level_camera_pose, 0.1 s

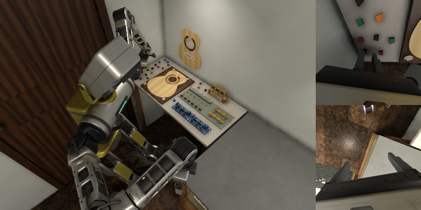R 38 729 265, 0 100 0, 31 0 95, 110. L -204 910 1120, -33 94 5, 23 14 -96, 22. Base. Camera 950, -6 76 65, 100 8 0
R509682316500600500531500595110 L449727530467594505523514404022 B500500500

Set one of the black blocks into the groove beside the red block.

L444729531464593508533520408022
